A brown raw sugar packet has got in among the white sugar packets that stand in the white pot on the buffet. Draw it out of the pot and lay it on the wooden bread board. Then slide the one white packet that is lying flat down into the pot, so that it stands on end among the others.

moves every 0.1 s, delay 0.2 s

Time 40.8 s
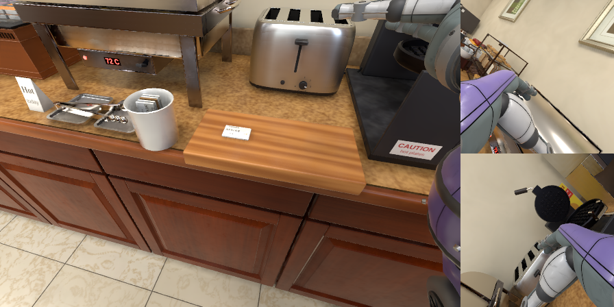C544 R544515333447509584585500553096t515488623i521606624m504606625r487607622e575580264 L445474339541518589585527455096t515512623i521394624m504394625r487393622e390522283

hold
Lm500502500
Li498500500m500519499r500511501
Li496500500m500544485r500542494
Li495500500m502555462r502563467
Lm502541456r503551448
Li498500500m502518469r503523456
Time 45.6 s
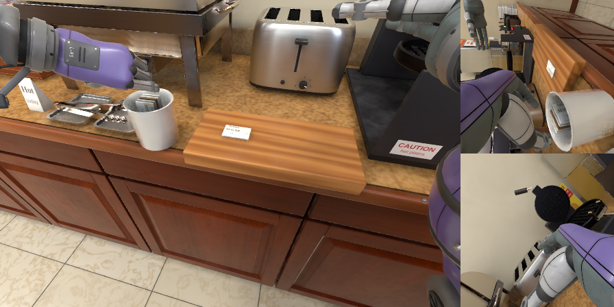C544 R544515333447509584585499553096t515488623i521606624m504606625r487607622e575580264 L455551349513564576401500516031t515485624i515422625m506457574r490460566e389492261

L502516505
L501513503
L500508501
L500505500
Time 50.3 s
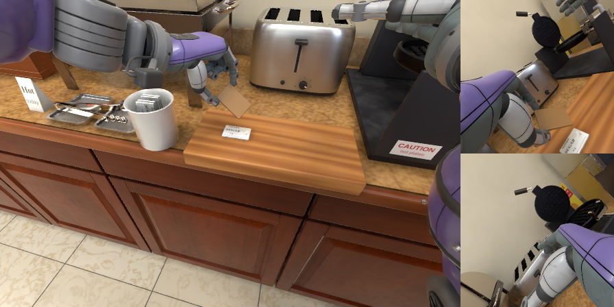C544 R544515333447509584585499553096t515488623i521606624m504606625r487607622e575580264 L498552346533590527438543435022t515479624i515428625m506457566r490459560e405490283

L531523498475484489500
L531522498475484489500e522518524
L529523497477486490500e515528524
L524523498480488491500e511534522
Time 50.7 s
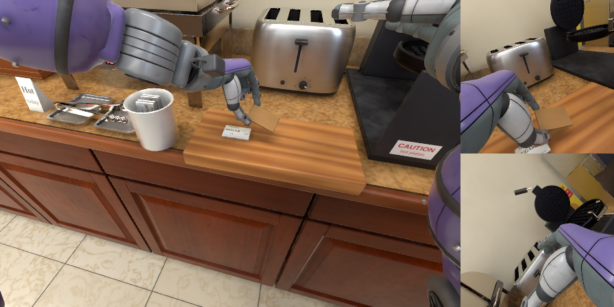C544 R544515333447509584585499553096t515488623i521606624m504606625r487607622e575580264 L513563344546589500464519409022t515479624i515428625m506457566r490459560e419494296

L517520499485491493500e506533517
L509517500492495496500e501527511
L503513500
L501509500
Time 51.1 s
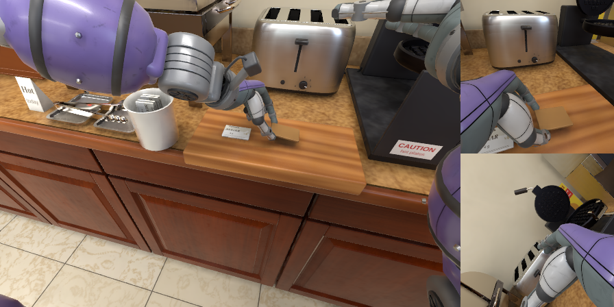C544 R544515333447509584585500553096t515488623i521606624m504606625r487607622e575580264 L521570343555582488477501403022t515479624i515428625m506457566r490459560e422504302

L500506500500500500500
L500502500
hold
hold
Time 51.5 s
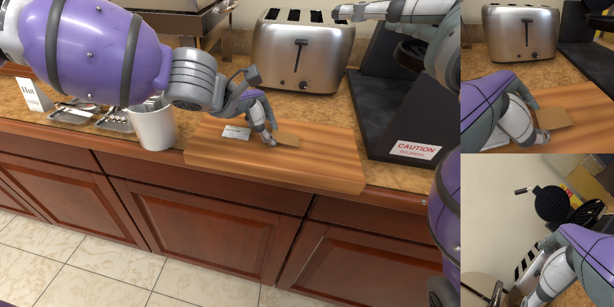C544 R544515333447509584585499553096t515488623i521606624m504606625r487607622e575580264 L522574343556582487478500402022t515479624i515428625m506457566r490459560e422509304

Lt499495500i501504500m500499500r500500499
Lt499503501i500495501m500499501
Lt500515502i500484502m500500504r500500501
Lt500526500i500472499m500500506r500501505
Lt500528498i500473497m500500506r500501506
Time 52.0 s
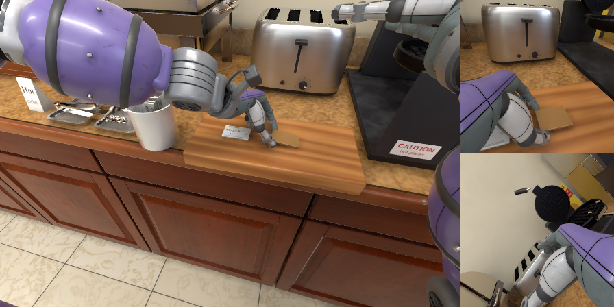C544 R544515333447509584585499553096t515488623i521606624m504606625r487607622e575580264 L522574343556582487478500402025t514480625i515425626m506456567r490459559e422509304

Lt500520496m500500504r500501505
hold
hold
Lt500501500
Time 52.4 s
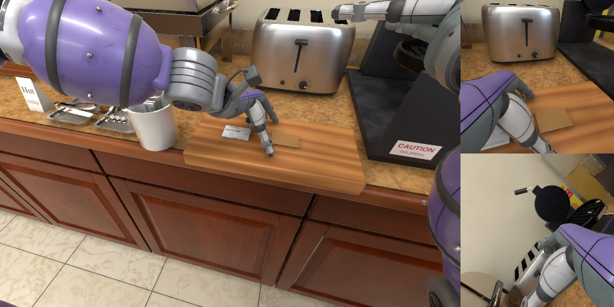C544 R544515333447509584585499553096t515488623i521606624m504606625r487607622e575580264 L522574343556582487478500402069t515510624i515396624m506456574r490460565e422509304

hold
hold
hold
L498497500t500497501i500503501
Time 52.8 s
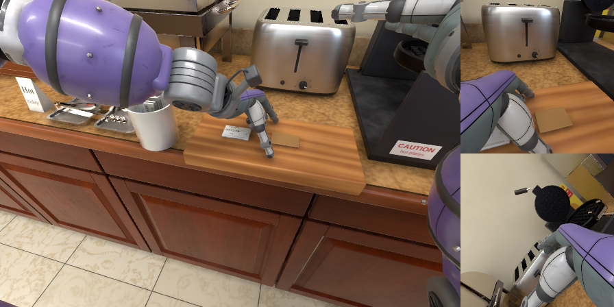C544 R544515333447509584585499553096t515488623i521606624m504606625r487607622e575580264 L522574343556582487478500402072t515513623i515396624m506456574r490460566e422509304

L496494501t500492501i500509501
L492490502t500489501i500512501
L488488503500500501500t500488500i500512497
L483490504t500490497i500511490
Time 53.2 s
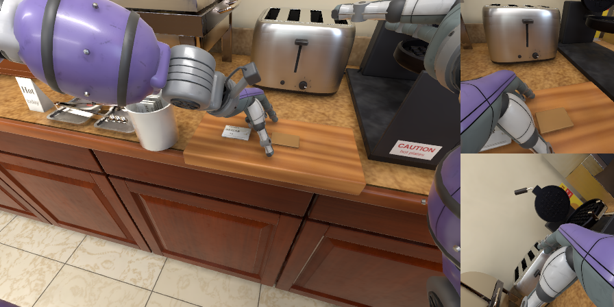C544 R544515333447509584585499553096t515488623i521606624m504606625r487607622e575580264 L521572343556582487478500402062t515507624i515403626m506456574r490460566e420508303

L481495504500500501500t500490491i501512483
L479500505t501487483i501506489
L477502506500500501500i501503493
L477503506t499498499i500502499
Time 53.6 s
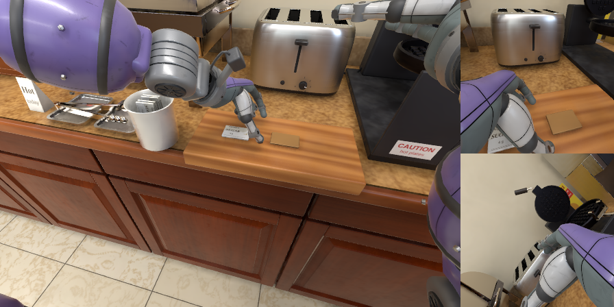C544 R544515333447509584585499553096t515488623i521606624m504606625r487607622e575580264 L515569344555582487478500402041t515494621i515418616m506456574r490460566e417505300

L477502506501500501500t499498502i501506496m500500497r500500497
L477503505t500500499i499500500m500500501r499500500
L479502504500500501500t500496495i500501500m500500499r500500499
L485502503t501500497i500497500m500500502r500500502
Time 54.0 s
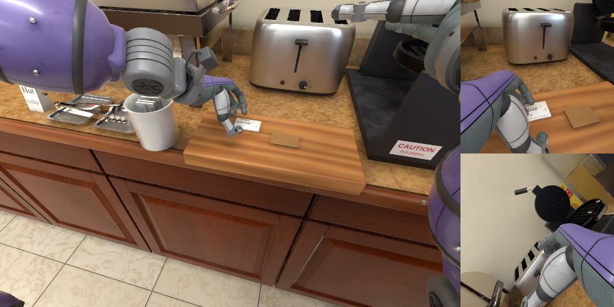C544 R544515333447509584585499553096t515488623i521606624m504606625r487607622e575580264 L505570347554583488478500402031t515486612i516423609m506456573r490460565e411505296

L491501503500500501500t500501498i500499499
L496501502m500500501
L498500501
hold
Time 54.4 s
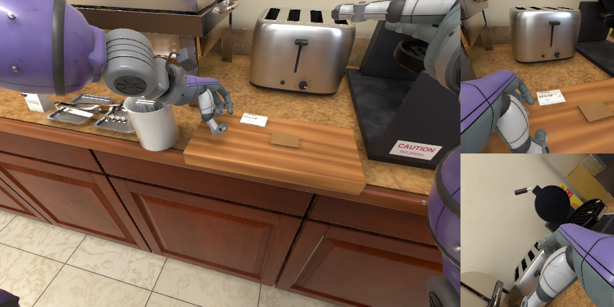C544 R544515333447509584585499553096t515488623i521606624m504606625r487607622e575580264 L498571348553584488478500402030t516484608i516422608m506456574r490460566e407504294

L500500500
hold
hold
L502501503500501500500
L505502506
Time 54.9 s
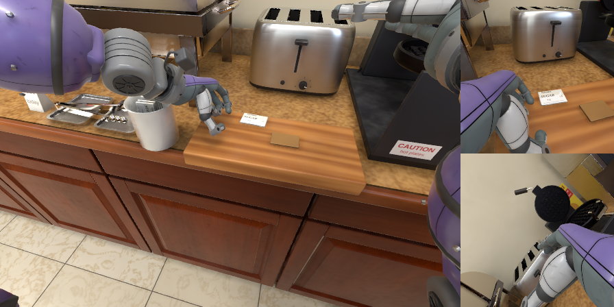C544 R544515333447509584585499553096t515488623i521606624m504606625r487607622e575580264 L498571348553584488478500402031t516485607i516422608m506456574r490460566e407504293

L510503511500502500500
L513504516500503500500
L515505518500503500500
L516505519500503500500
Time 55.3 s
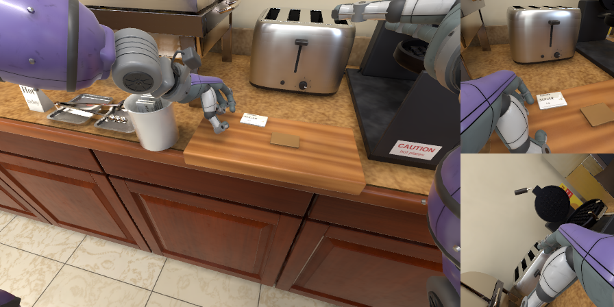C544 R544515333447509584585499553096t515488623i521606624m504606625r487607622e575580264 L501572353553584486475500403031t516485607i516422608m506456574r490460566e412503297

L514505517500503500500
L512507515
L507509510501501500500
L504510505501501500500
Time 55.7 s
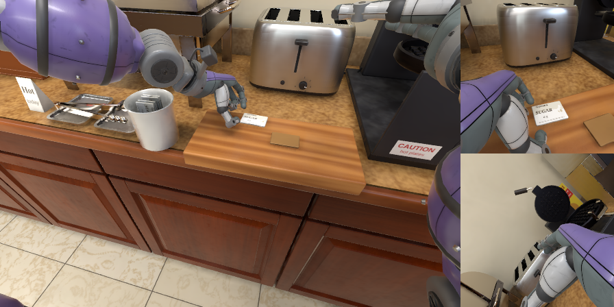C544 R544515333447509584585500553096t515488623i521606624m504606625r487607622e575580264 L507575360552584484471499404031t516485607i516422608m506456574r490460566e419507302

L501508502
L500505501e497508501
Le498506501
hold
